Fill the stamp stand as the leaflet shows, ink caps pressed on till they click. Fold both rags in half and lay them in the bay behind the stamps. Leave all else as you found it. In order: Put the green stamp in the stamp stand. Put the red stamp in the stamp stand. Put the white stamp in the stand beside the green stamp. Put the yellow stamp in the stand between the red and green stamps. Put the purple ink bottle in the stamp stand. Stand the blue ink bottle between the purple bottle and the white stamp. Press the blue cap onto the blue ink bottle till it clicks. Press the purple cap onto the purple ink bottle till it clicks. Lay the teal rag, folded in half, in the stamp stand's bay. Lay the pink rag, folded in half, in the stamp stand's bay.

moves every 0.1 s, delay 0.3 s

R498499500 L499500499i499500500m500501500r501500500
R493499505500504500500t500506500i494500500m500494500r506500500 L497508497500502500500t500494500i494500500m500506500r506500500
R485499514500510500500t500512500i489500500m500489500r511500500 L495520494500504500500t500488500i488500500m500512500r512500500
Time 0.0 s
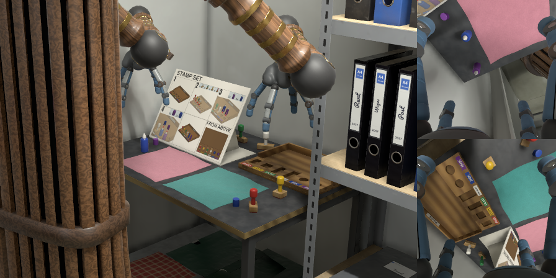C520 R562649720500600500414500552196t500390679i609500679m500609679r391500679e565590616 L445652793500600500586500448196t500610679i610500679m500390679r390500679e460588689

R475499525500518499500t500511500i489500500m500489500r511500500 L494534490500507499500t500489500i488500500m500512500r512500500
R466499535500524499500t500509500i489500500m500489500r511500500 L492545487500509499500t500491500i489500500m500511500r511500500
R462499539500527500500t500506500i489500500m500489500r511500500 L492544487500509500500t500494500i489500500m500511500r511500500
R462499539501527500500t500505500i489500500m500489500r511500500 L493535489500507500500t500495500i489500500m500511500r511500500
R468499533501523499500t500505500i489500500m500489500r511500500e483500536 L496520493500504499500t500495500i489500500m500511500r511500500
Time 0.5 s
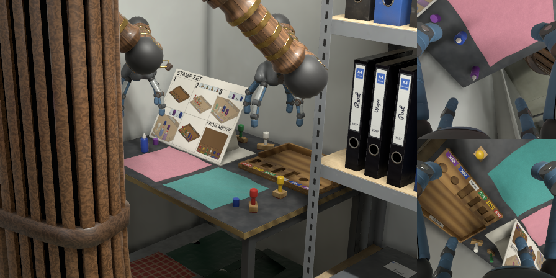C520 R555649728500600500427500568177t500402679i598500679m500598679r402500679e561592623 L444664789500600500581500441176t500598679i597500679m500403679r403500679e457593687

R475500524501518499500t500507500i489500500m500489500r511500500e488497528 L499507497t500493500i489500500m500511500r511500500
R486499514501511500500t500508500i489500500m500489500r511500500e493498517 Lt500492500i489500500m500511500r511500500
R495499505t500508500i489500500m500489500r511500500 L499499499t500491500i489500500m500511500r512500500
R499499500501500500500t500508500i489500500m500489500r511500500 Lt500491500i488500500m500512500r512500500
Rt500509500i489500500m500489500r511500500 Lt500491500i488500500m500512500r512500500
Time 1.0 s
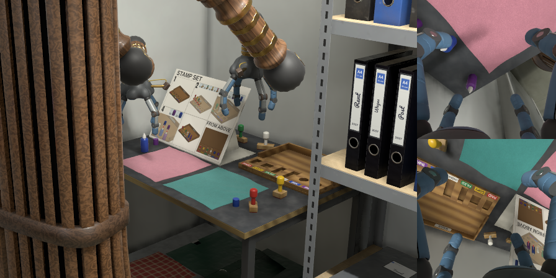C520 R538649747500600499464501593147t500413679i580500679m500580679r420500679e551593645 L442677786500600500575500434147t500587679i579500679m500421679r420500679e450600682

Rt500509500i488500500m500488500r512500500 Lt500491500i488500500m500512500r512500500
Rt500509500i488500500m500488500r512500500 Lt500491500i488500500m500512500r512500500
Rt500509500i488500500m500488500r512500500 Lt500491500i488500500m500512500r512500500
R498498499t500511500i487500500m500487500r513500500 L498499499t500489500i488500500m500512500r512500500
Rt500512500i487500500m500487500r513500500 Lt500488500i487500500m500513500r513500500
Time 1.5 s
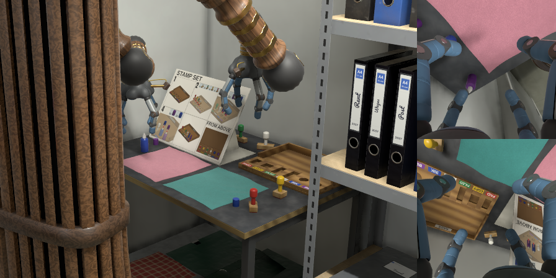C520 R538649747500600500464500593117t500426679i563500679m500563679r437500679e551593645 L441677786500600500576500435116t500573679i562500679m500438679r438500679e450600682

Rt500512500i487500500m500487500r513500500 Lt500488500i487500500m500513500r513500500
Rt500513500i487500500m500487500r513500500 Lt500487500i487500500m500513500r513500500
Rt500513500i487500500m500487500r513500500 Lt500487500i487500500m500513500r513500500
Rt500513499i494500499m500494499r506500499 Lt500487500i494500500m500506500r506500500
Rt500513499i494500499m500494499r506500499 Lt500487500i494500500m500506500r505500500
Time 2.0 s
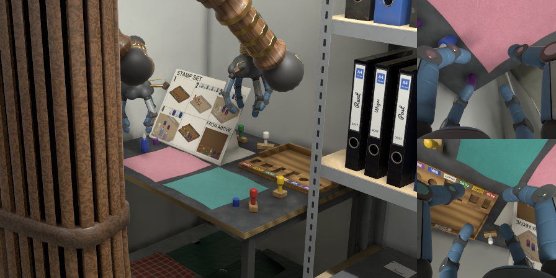C520 R538648747500600500464500593081t500444679i545500679m500545679r455500679e551594645 L441677786500600500576499435080t500555679i544500679m500456679r456500679e450600682

Rt500513500 Li498500499m500502499r502500499e495503501
Rt500504498i490500497m500490497r510500497 Lt500495497i489500496m500511496r511500496e484512500
Rt500501500i498500500m500498500r502500500 Lt500497500i499500500m500501500r501500500e475517500
Rt500501500i501500500m500501500r499500500 Lt500496499i496500499m500504499r504500499e473517501
Rt500509498i493500497m500493497r507500497 Lt500490497i490500496m500510496r510500496e473516502
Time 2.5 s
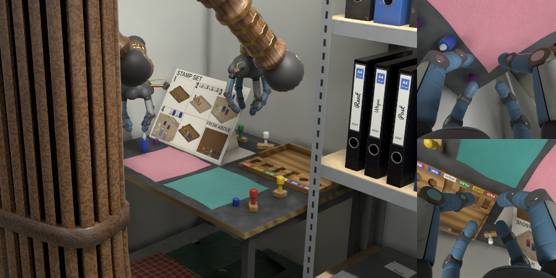C520 R538649747500600500464500593052t500463679i535500678m500535678r465500678e551594645 L441677786500600500576500435053t500538679i534500678m500466678r466500678e446602681

Rt500501501i502500501m500502501r498500501 L498500500t500499500i503500501m500497501r497500501e474515504
Rt500501500i498500500m500498500r502500500 Lt500501502e475513504
Rt500506498i491500497m500491497r509500497 Lt500504502e476511505
Rt500500501i503500501m500503501r497500501 Lt500501501e470513506
Le474510506
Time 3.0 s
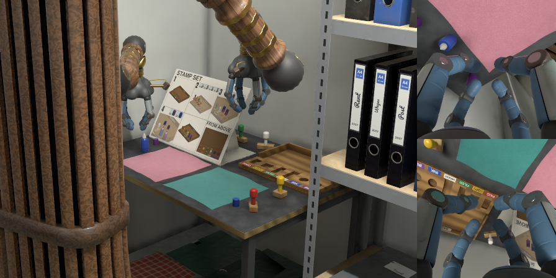C520 R537649747500600500464500593045t500466678i531500677m500531677r469500677e551594645 L441677786500600500576500435042t500532677i529500677m500471677r471500677e434610681

Le479507506
Le481505506
Le483505506
Le485504506
Le486503506
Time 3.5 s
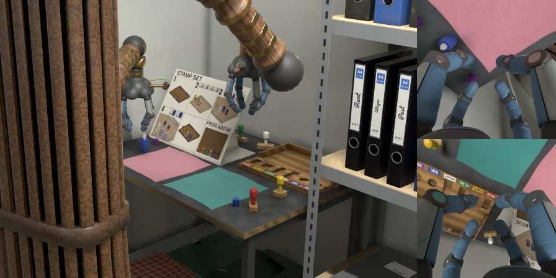C520 R537648747500600500464500593049t500466679i534500678m500534678r466500678e551594645 L441677786500600500576500435050t500535679i535500679m500465679r465500679e420616684

L499499499e487502506
Le493501504
hold
hold
hold
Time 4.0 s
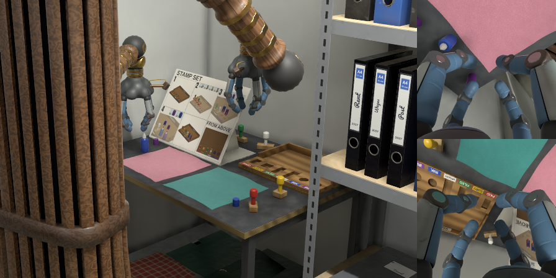C520 R537648747500600500464500593049t500465679i534500678m500534678r466500678e551593645 L441677786500600500576500435050t500535679i535500679m500465679r465500679e409619687

Re493504503
Re483511503
Re478515503
Re477514504
Re477513504
Re478511505
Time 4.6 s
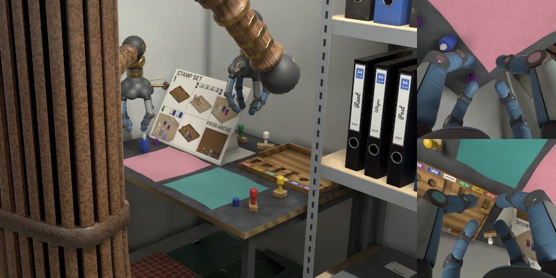C520 R538648747500600500464500593049t500465679i534500678m500534678r466500678e544598645 L441677786500600500576499435050t500535679i535500679m500465679r465500679e409619687

Re479510505
Re479509505
Re480508506
Re481506506
Re481505506
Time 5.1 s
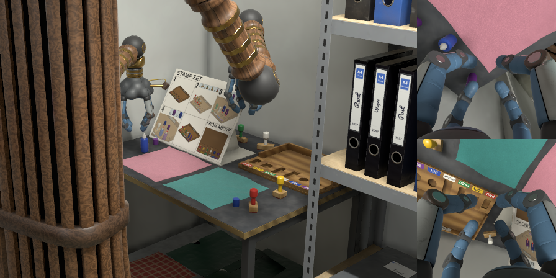C520 R537648747500600500464500593050t500465679i534500678m500534678r466500678e534604646 L441677786500600500576499435050t500535679i535500679m500465679r465500679e409619687

Re482505506
Re483504506
Re483503506
Re484502507
Re485502506
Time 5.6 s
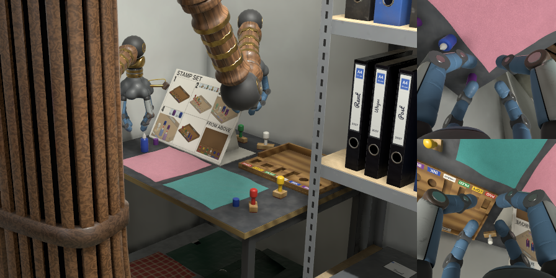C520 R537649747500600500464500593050t500465679i534500678m500534678r466500678e521609649 L441677786500600500576499435050t500535679i535500679m500465679r465500679e409619687

hold
hold
hold
R495503490 L492500488501508500500
R489508479 L483500476501516500500
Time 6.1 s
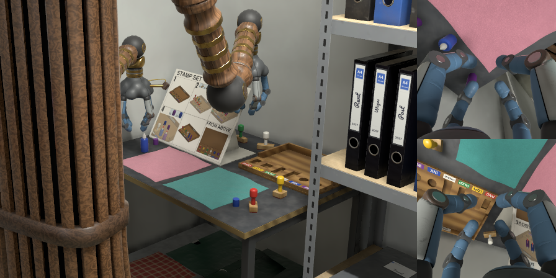C520 R537649747500600500464500593050t500465679i534500678m500534678r466500678e515610650 L441677786500600500576499435050t500535679i535500679m500465679r465500679e409619687

R482511468500501500500 L472500467501522500500
R478512462 L466499462500527500500
R476515460500501499500 L462499461499529500500
R476517460500502499500 L462500461499530500500e444501476
R475517458 L462501459499531500500e450498470
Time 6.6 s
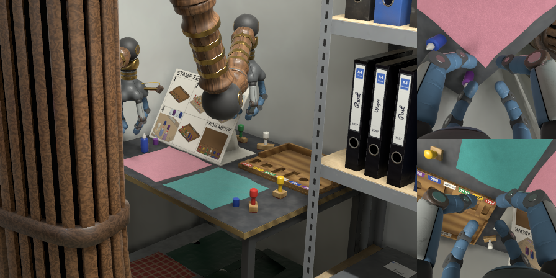C520 R533652740500600500465500594050t500465679i534500678m500534678r466500678e510614643 L434677777500600501560501420050t500535679i535500679m500465679r465500679e395622680

R475518456499501500500 L461501457499531500500e450494467
R474518455499501500500 L460500455499532500500e447489467
R473517455 L460500455499532501500e444483469
R474517455499502500500 L461500457499531501500e442478473
R475517456 L462500459499530500500e441473476
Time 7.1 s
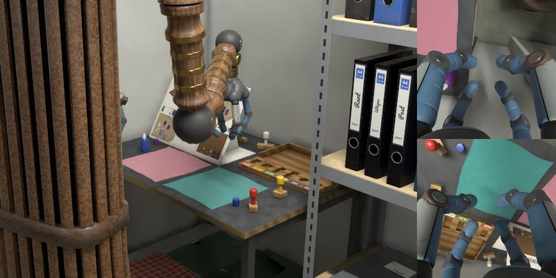C520 R517662714501600501467500594050t500465679i534500678m500534678r466500678e487624616 L411677753500600502499502400050t500535679i535500679m500465679r465500679e354620661

R475517456500501500500 L464500461499529500500
R475517457500501500500 L470500468499524500500
R475516458 L478500476499517500500
R480513465499501500500 L489500486499510500500
R487510475e490492473 L497499495
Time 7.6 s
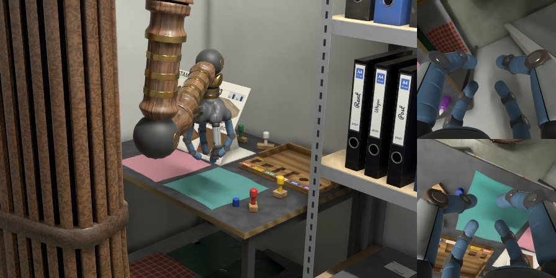C520 R502672690500600501469499595050t500465679i534500678m500534678r466500678e465621591 L389677731500600501444501417050t500535679i535500679m500465679r465500679e323605648

R494506487e500496484 L501499499
Re502499495
R501500499
hold
hold
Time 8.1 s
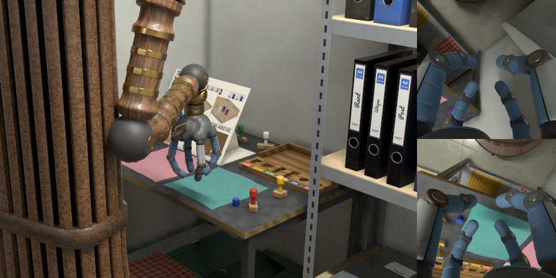C520 R494677676501600500471500596050t500465679i535500678m500534678r466500678e459617579 L385677726500600501434501425050t500535679i535500679m500465679r465500679e318602646

hold
hold
R502500499 L502500498
hold
L501499499
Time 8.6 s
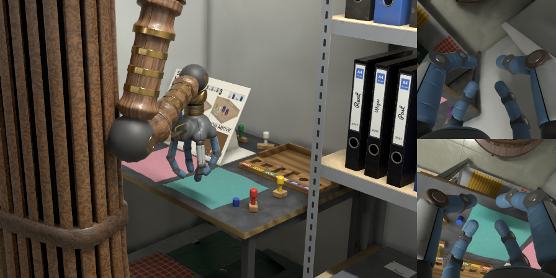C520 R494677676501600500471500596050t500465679i535500678m500534678r466500678e459617579 L385677726500600500434500425050t500535679i535500679m500465679r465500679e318602647

hold
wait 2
Le510505491
Le519509485
R501500499 Le521509485
Le520508486
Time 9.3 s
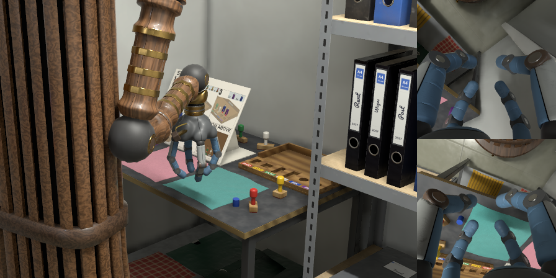C520 R494677676501600500471500596050t500465679i535500678m500534678r466500678e459617579 L385677726500600500434500425050t500535679i535500679m500465679r465500679e320603645

Le520507487
Le520507488
Le520507488
Le520507489
Le520506490
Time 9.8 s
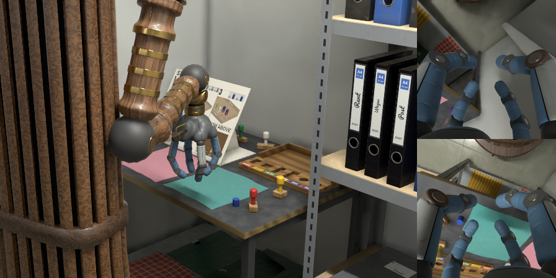C520 R494677676501600500471500596050t500465679i535500678m500534678r466500678e459617579 L385677726500600500434500425050t500535679i535500679m500465679r465500679e331607637

Le520505490
Le520505491
Le520504492
Le520504492
Le520504493
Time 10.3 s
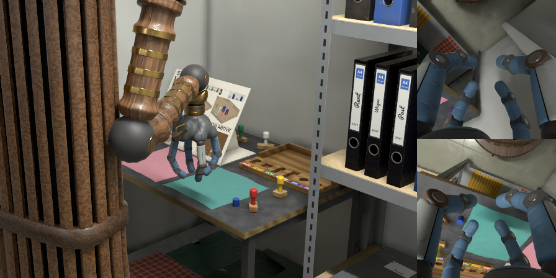C520 R494677676501600500471500596050t500465679i535500678m500534678r466500678e459618579 L385677726500600500434500425050t500535679i535500679m500465679r465500679e342610631

Le520504493
Le519503494
Le519503494
Le519503495
hold
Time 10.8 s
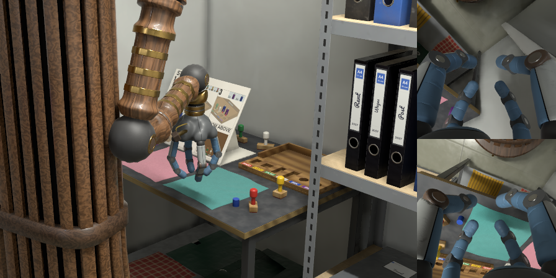C520 R494677676501600500471500596050t500465679i535500678m500534678r466500678e459617579 L385677726500600500434500425050t500535679i535500679m500465679r465500679e353612627

hold
hold
B502501497
B508504487
B516509473
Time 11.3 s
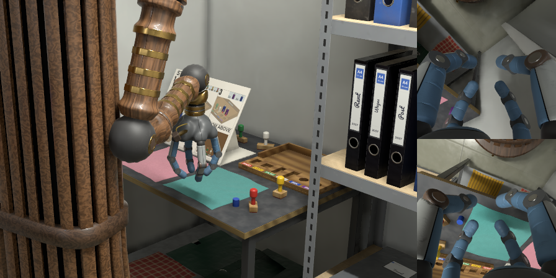C520 R494677676501600500471500596050t500465679i535500678m500534678r466500678e459617579 L385677726500600500434500425050t500535679i535500679m500465679r465500679e358613625

B524514459
B531517448
B536519439
B540521433
B542521429
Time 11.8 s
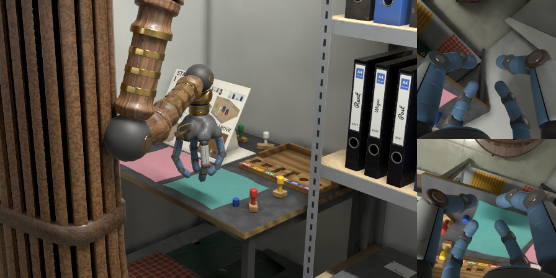C520 R500677677501600500480500598050t500465679i535500678m500534678r466500678e455618586 L396677738500600501427501432050t500535679i535500679m500465679r465500679e360613645

B542521429
B540520432
B536519438
B531516447
B524513458
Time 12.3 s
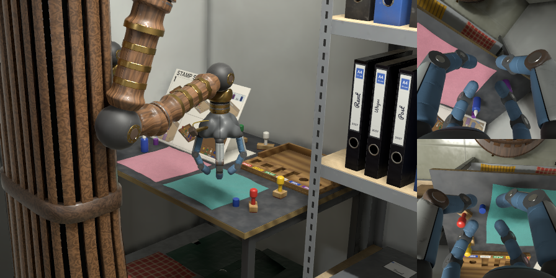C520 R514677681501600500504500600050t500465679i535500678m500534678r466500678e449617601 L428677764500600500413500451050t500535679i535500679m500465679r465500679e369613679

B517509470
B509505484
hold
hold
hold
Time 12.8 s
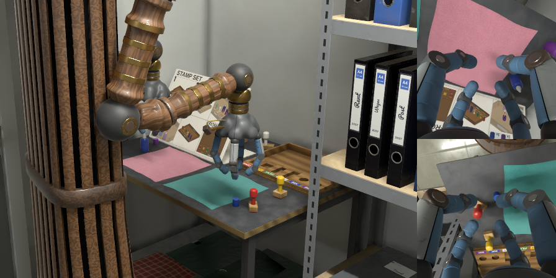C520 R527677681500600500523500597050t500465679i535500678m500534678r466500678e446617614 L458677779500600500405500469050t500535679i535500679m500465679r465500679e383613706

hold
hold
hold
hold
hold
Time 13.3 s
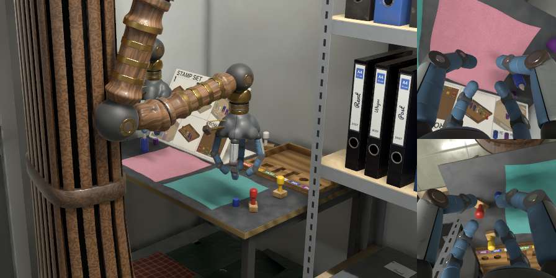C520 R526677680501600500523500597050t500465679i535500678m500534678r466500678e447617614 L458677778500600500405500469050t500535679i535500679m500465679r465500679e383613706

hold
R503501499500493500500t500501499i499500500m500499500r501500500 L512498497501498500500t500499500i499500500m500501500r501500500
R507503500500485500500 L527497495502495500500
R511505501500477500500 L542497493503492500500
R513507501500471500500 L553496491503490500500
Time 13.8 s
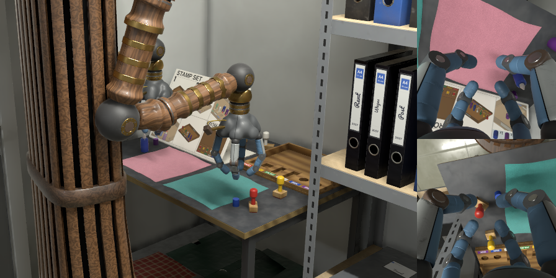C520 R527677680500600500522500598050t500465679i535500678m500534678r466500678e447618614 L459677778500600500405500469050t500535679i535500679m500465679r465500679e384613707

R514507501500468500500 L559495490504489500500
R514507501500468500500 L561495491504488500500
R514507501500468500500 L561494492504488499500
R513506501500470500500 L561494493504489499500
R510504500500477500500 L559495494503489499500
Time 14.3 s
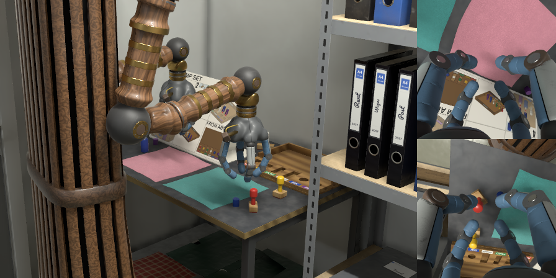C520 R533681681500600500471500596048t500466678i534500678m500534678r466500678e456620613 L486675774499600507412503452048t500534679i534500679m500466679r466500679e402620716

R506502500501484500500 L558496496503489499500
R502501500500491500500 L552496498503490499500
L547496500502491499500
L546496502502491499500
L546496504502491499500
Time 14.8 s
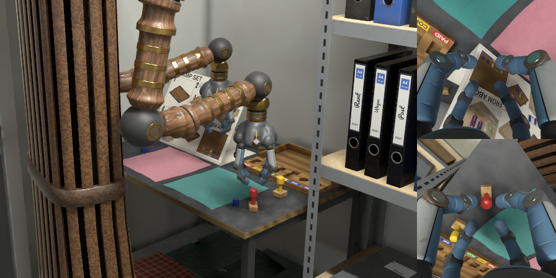C520 R539684682500600500432500573048t500466678i534500678m500534678r466500678e462621613 L520673771497599514425507434048t500534679i534500679m500466679r466500679e427624730

L545497507502491500500
L543497510502491500500
L541497513501491500500
L539497518500491500500
L535498525500491499500
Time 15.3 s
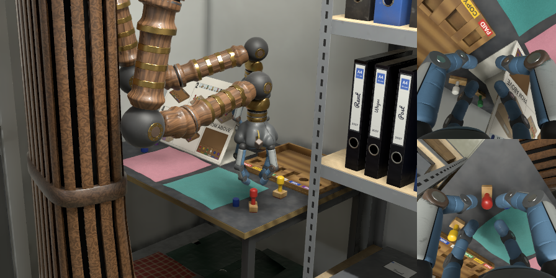C520 R539684682500600500432500573048t500466678i534500678m500534678r466500678e462621613 L546672773493598518438510422048t500534679i534500679m500466679r466500679e453620741

L530499531500491499500
L521499535500490498500
L512500538499490498500
L501502541498490497500
L491502543498490496500
